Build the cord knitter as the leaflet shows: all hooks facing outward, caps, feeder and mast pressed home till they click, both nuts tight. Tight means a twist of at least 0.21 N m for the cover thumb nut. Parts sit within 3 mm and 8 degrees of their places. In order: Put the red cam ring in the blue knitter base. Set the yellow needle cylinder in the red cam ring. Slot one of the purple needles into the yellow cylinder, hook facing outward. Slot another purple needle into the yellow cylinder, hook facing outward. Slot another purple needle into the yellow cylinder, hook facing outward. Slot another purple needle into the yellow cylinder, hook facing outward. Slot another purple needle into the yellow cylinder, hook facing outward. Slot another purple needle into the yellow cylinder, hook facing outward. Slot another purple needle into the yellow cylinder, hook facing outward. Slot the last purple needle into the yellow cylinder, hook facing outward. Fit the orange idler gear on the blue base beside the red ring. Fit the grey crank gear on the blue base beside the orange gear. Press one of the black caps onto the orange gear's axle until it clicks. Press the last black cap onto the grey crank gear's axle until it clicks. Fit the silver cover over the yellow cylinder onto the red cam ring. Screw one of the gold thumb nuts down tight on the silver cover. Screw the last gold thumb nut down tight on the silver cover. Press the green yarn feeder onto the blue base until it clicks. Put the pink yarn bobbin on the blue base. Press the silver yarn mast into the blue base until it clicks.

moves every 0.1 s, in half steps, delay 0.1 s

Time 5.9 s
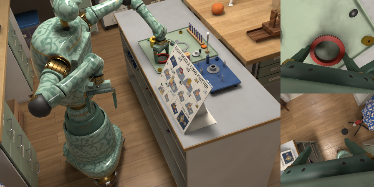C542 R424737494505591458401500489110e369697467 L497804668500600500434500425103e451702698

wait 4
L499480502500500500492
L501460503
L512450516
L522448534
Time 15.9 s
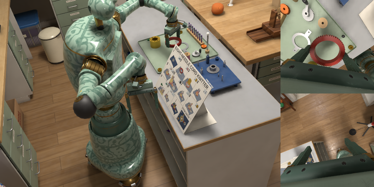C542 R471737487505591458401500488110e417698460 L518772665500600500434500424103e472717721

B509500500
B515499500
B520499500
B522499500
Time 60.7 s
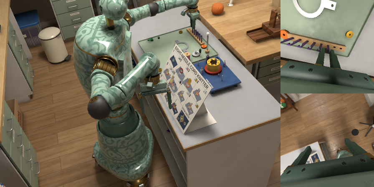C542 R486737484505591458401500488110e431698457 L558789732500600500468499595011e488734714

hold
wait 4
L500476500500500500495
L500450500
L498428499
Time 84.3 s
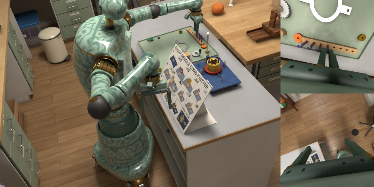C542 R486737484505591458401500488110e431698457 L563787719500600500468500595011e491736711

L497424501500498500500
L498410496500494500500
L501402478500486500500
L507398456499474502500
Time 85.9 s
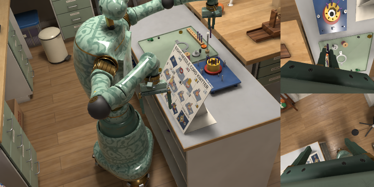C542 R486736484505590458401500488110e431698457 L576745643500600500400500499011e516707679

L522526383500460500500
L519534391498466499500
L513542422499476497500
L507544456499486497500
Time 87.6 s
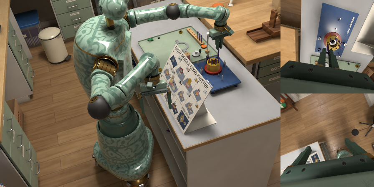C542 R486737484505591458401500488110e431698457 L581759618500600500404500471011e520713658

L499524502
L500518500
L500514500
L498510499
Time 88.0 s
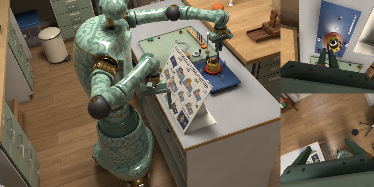C542 R486737484505591458401500488110e431698457 L581764618500600501404501472011e520715657

L497506501
L499502502
hold
hold
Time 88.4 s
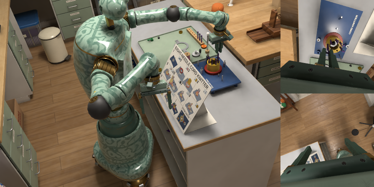C542 R486737484505591458401500488110e431698457 L581766618500600501404501472011e520716658

L500510500
L500524500
L499530502
L499528502
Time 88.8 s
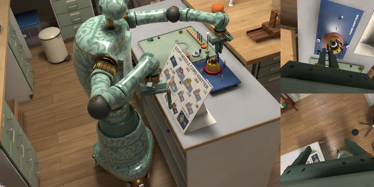C542 R486737484505591458401500488110e431698457 L581769618500600502404501472011e520718658

L499522502
L499514502
L499506502
hold
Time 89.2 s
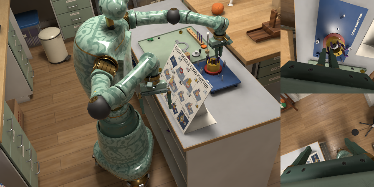C542 R486737484505591458401500488110e431698457 L581773618500600501404501472011e520720658

hold
L500500500500500500510
L500500500500500500506
hold
hold
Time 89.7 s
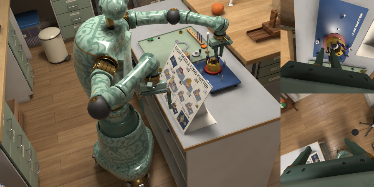C542 R486737484505591458401500488110e431698457 L581774618500600501404501472017e520720658

hold
hold
L499478502
L498458508500496500500
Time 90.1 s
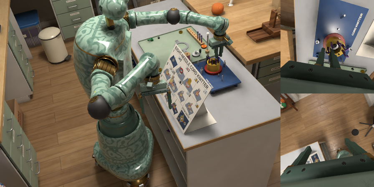C542 R486737484505591458401500488110e431698457 L581773618500600501404501472017e520719658

L492454530500490500500
L487458557500482500500
L484464588500470500500
L481470609500458500500
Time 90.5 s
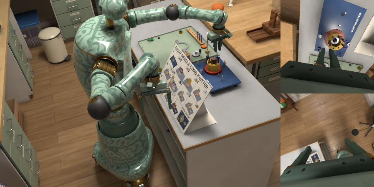C542 R486737484505591458401500488110e431698457 L579763627501600501407501462017e519715670

L477478619499450502500
L477484619499444502500
L478488621499438502500
L477494623499434502500
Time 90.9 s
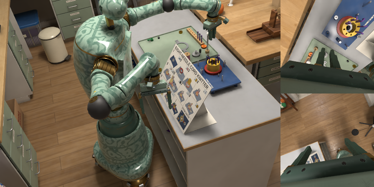C542 R486737484505591458401500488110e431698457 L575759652501600501429501429017e511712691

L478500621499432502500
L479504620499432502500
L479512620502434501500
L477520619502438501500
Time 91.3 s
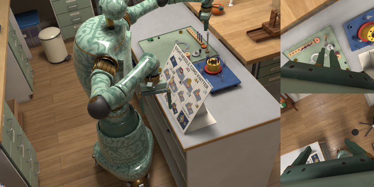C542 R486737484505591458401500488110e431698457 L570759679500600500474500404017e501712705

L478530617500442500500
L481540609500446500500e467508534
L485554590500456500500
L488562569500466500500
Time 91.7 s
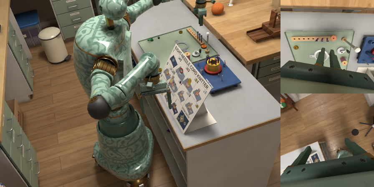C542 R486737484505591458401500488110e431698457 L566767704500600500517500401017e494714712

L491560543500478500500
L496548519501488498500
L499526506501494498500
L499508502
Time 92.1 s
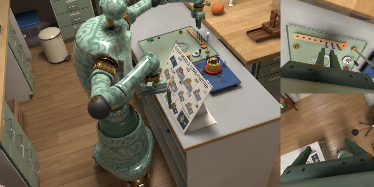C542 R486736484505591458401500488110e431698457 L565780712499600500532500405017e493718713

hold
hold
hold
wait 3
L498520499502500501500
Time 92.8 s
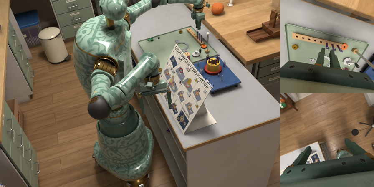C542 R486737484505591458401500488110e431698457 L565780712500600500532500405017e492718713

L498540499502500504500
L498542499501500503500
L498532499
L497516501
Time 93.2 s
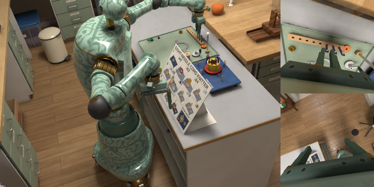C542 R486737484505591458401500488110e431698457 L564788712498600501532502405017e494721712

hold
hold
L500500500500500500492
hold
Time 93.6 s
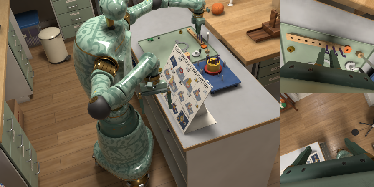C542 R486737484505591458401500488110e431698457 L564789712498600501532502405011e494722712

hold
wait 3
L499476502500500500495
L497452498500502500500
L488448481500508500500
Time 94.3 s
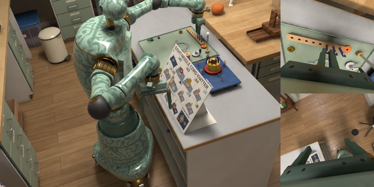C542 R486737484505591458401500488110e431698457 L564785712498600501532502405011e493720713

L478456462500518500500
L466456434500536500500
L457456410499552502500
L456460400499566502500e489482507
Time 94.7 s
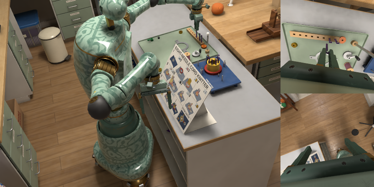C542 R486737484505591458401500488110e431698457 L559775701500600502511502401011e488717717

L461462396499576502500
L467466398499580502500
L474468402499580502500
L478470402499580502500
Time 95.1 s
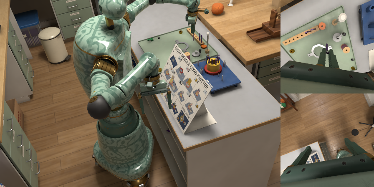C542 R486737484505591458401500488110e431698457 L551767679500600502456502410011e490714715

L485470403499582502500
L490472406499580502500
L497472406499578502500
L506472402499580502500
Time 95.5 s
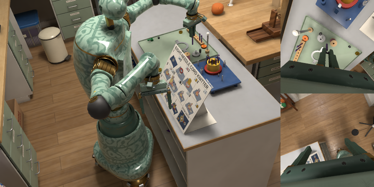C542 R486737484505590458401500488110e431698457 L548761658500600501412501453011e499713707

L517470399500580500500
L529472399500576500500
L541474397498574499500
L557482406498564499500
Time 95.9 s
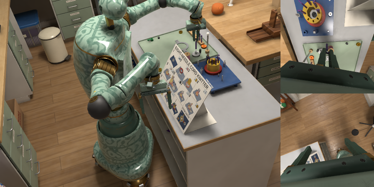C542 R486737484505590458401500488110e431698457 L553755635499600502401499512011e512712689

L564492422499552497500
L553508448499534497500
L538520471499520497500
L520526489
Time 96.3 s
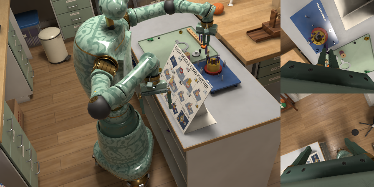C542 R486737484505591458401500488110e431698457 L565754620499600501411499545011e518714672

L507526500
L502516504
L499506502
L499500502500500500500
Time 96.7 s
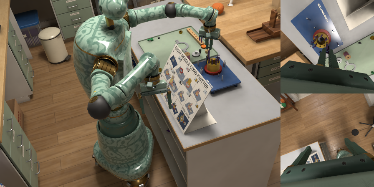C542 R486737484505591458401500488110e431698457 L567759619500600501412500547011e518717671

hold
hold
hold
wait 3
L498512499500498500500
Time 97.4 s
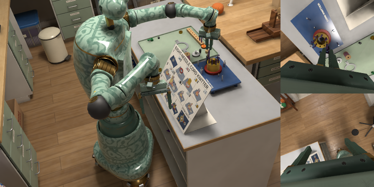C542 R486737484505591458401500488110e431698457 L567759619500600501412499547011e518717671

L499524497503498499500
L498524499
L500520500
L500514500
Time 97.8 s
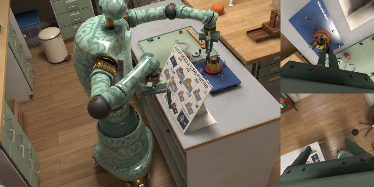C542 R486737484505591458401500488110e431698457 L567763619500600503411499546011e518720671

L499510502
L499506502
hold
hold
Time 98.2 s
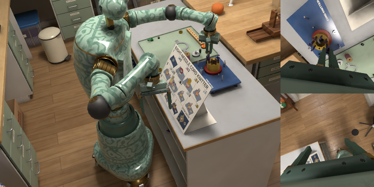C542 R486737484505591458401500488110e431698457 L567765619500600502411499546011e518721671

L500512500
L499524502
L499530502
L499528502
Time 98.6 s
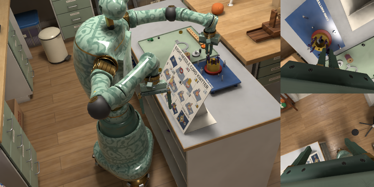C542 R486737484505591458401500488110e431698457 L567769619500600502411499546011e518724671

L500520500
L500512500
L498506499
L497502501
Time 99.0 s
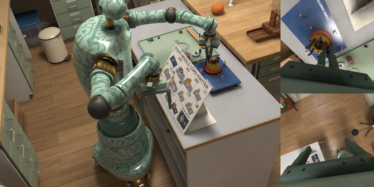C542 R486737484505591458401500488110e431698457 L567773619500600502411499546011e518726671

hold
hold
L499502502499500502510
L499502502499500502506
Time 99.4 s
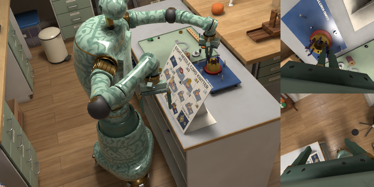C542 R486737484505591458401500488110e431698457 L567773619501600502411500546011e518726671

hold
hold
L498498499
hold
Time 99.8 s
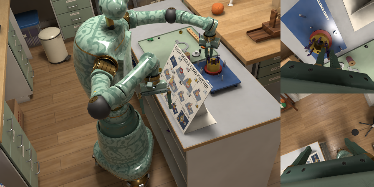C542 R486737484505591458401500488110e431698457 L566773619500600502411499546017e518726671

hold
L499478502
L499456509
L499450534500506500500
L498458563500512500500
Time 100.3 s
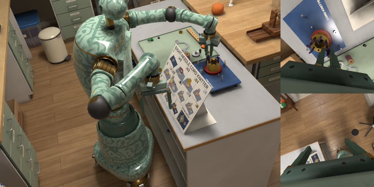C542 R486737484505591458401500488110e431698457 L567767621500600502412499547017e517722674

L499466594500518500500
L498470615500524500500
L499478622500528500500
L498486626499532502500
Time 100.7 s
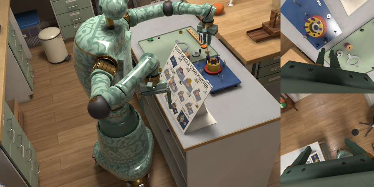C542 R486737484505591458401500488110e431698457 L567760643501600501420500560017e511720690

L498494626499534502500
L498500626500536500500
L499506625500536500500
L498514626502534501500
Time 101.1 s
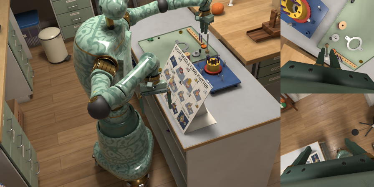C542 R486737484505591458401500488110e431698457 L567759670500600500439500579017e502722703

L499528622502532501500
L498540615500530500500
L498556598501526498500
L499570578503520499500
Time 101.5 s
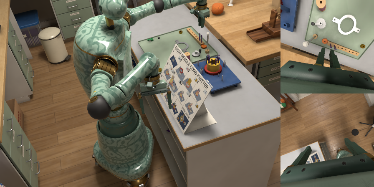C542 R486737484505591458401500488110e431698457 L566766697499600500459500591017e496727708

L501566547503514499500
L502550517501508498500
L500528504
L500510500
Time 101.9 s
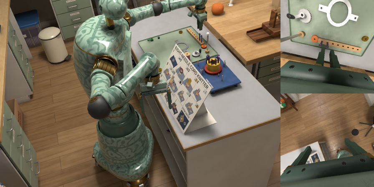C542 R486737484505591458401500488110e431698457 L566779705499600500468499595017e495732709

hold
hold
hold
hold
hold
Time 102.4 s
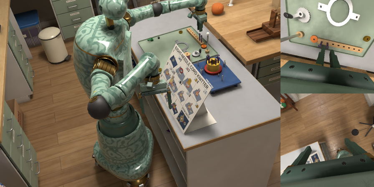C542 R486737484505591458401500488110e431698457 L567780705500600501468499595017e495732709

L500520500
L501540498
L501542498
L500532500
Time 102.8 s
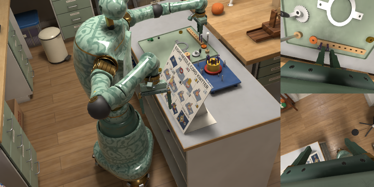C542 R486737484505591458401500488110e431698457 L567787705499600501468499595017e495735708

L498516499
L498504499
hold
hold
L500498500500500500492
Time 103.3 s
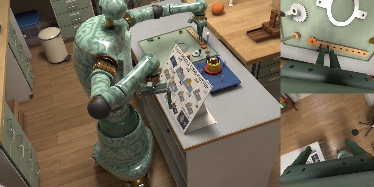C542 R486737484505591458401500488110e431698457 L567789705500600501468499595017e495736707

hold
hold
hold
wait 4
L497476501500500500495
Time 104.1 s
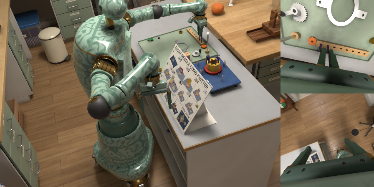C542 R486737484505591458401500488110e431698457 L567789705500600501468499595011e495736707

L497454498
L488450484500492500500
L481456466499480502500
L471458439499464502500
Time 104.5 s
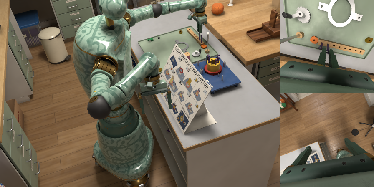C542 R486737484505591458401500488110e431698457 L565780703500600501464499593011e493732710

L461456415499448502500
L460458405497434501500
L464462403497426501500
L472466405496422502500
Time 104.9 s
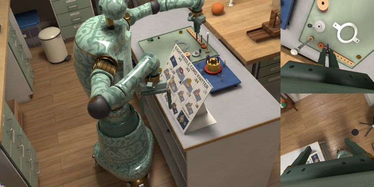C542 R486737484505591458401500488110e431698457 L557771684501600501428500570011e492727712

L482468408496422502500
L488470412499422502500
L492470414499422502500
L500470412497422501500
